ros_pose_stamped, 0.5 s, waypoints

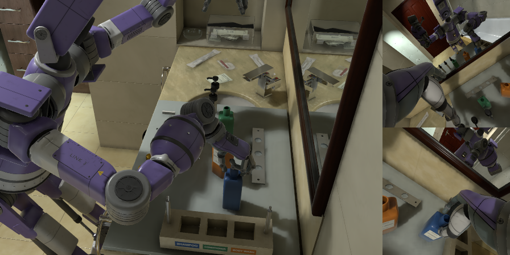R 569 -22 159, 0 1 -100, 100 -2 0, 37, tips 15 20 124, 24 71 125, 6 72 125, -10 40 66. L 493 343 486, 0 0 -100, -100 0 0, 96, tips 15 12 123, 21 -106 124, 4 -106 125, -13 -107 122. Base. Camera 570 -843 921, -12 79 -60, 99 15 0
right_pose: {position: {x: 0.5685, y: -0.0224, z: 0.1595}, orientation: {x: -0.713, y: -0.701, z: -0.001, w: 0.003}}
right_gripper: {position: 0.0366}
right_thumb: {thumb_x: 0.0155, thumb_y: 0.0199, thumb_z: 0.1244}
right_index: {index_x: 0.0237, index_y: 0.0714, index_z: 0.1254}
right_middle: {middle_x: 0.0065, middle_y: 0.0716, middle_z: 0.1254}
right_ring: {ring_x: -0.0099, ring_y: 0.0402, ring_z: 0.0657}
left_pose: {position: {x: 0.4926, y: 0.3430, z: 0.4858}, orientation: {x: 0.707, y: -0.708, z: 0.002, w: 0.000}}
left_gripper: {position: 0.0960}
left_thumb: {thumb_x: 0.0150, thumb_y: 0.0120, thumb_z: 0.1231}
left_index: {index_x: 0.0211, index_y: -0.1057, index_z: 0.1242}
left_middle: {middle_x: 0.0040, middle_y: -0.1062, middle_z: 0.1253}
left_ring: {ring_x: -0.0125, ring_y: -0.1069, ring_z: 0.1215}
base: {forward: 0.0000, left: 0.0000, turn_left: 0.000}

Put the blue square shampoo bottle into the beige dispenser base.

right_pose: {position: {x: 0.5685, y: -0.0223, z: 0.1599}, orientation: {x: -0.713, y: -0.701, z: -0.002, w: 0.002}}
right_gripper: {position: 0.0205}
right_thumb: {thumb_x: 0.0150, thumb_y: 0.0278, thumb_z: 0.1244}
right_index: {index_x: 0.0237, index_y: 0.0617, index_z: 0.1254}
right_middle: {middle_x: 0.0065, middle_y: 0.0620, middle_z: 0.1255}
right_ring: {ring_x: -0.0099, ring_y: 0.0404, ring_z: 0.0660}
left_pose: {position: {x: 0.4926, y: 0.3428, z: 0.4858}, orientation: {x: 0.707, y: -0.708, z: 0.002, w: 0.000}}
